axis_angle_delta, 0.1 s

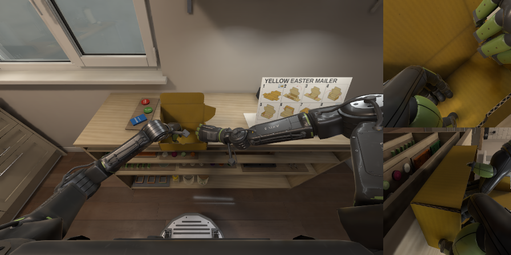R 509 -68 891, 76 3 -65, -4 100 1, 14, tips 11 34 123, 21 65 126, 4 61 125, -12 57 121, -28 60 109. L 493 69 867, 2 -11 -99, -98 19 -4, 26, tips 15 -30 123, 21 -69 125, 4 -71 124, -12 -70 121, -27 -73 109. Base. Head 0 49. Camera 95 -1 1406, 66 0 -75, 0 -100 0

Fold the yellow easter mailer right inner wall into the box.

right position: 0.0 -0.1 -1.8; rotation: -0.49 0.87 -0.07 1.1; gripper: 0.0; thumb: 0.2 1.3 -0.4; index: 0.0 -0.7 -0.2; middle: 0.0 -0.3 -0.1; ring: 0.0 0.0 0.0; little: 0.0 0.0 0.0
left position: -0.4 0.1 -1.7; rotation: 0.12 0.99 0.07 1.5; gripper: 2.8; thumb: 0.1 0.2 0.1; index: 0.0 0.1 0.0; middle: 0.0 0.2 0.1; ring: 0.0 -0.1 0.0; little: 0.0 0.0 0.0
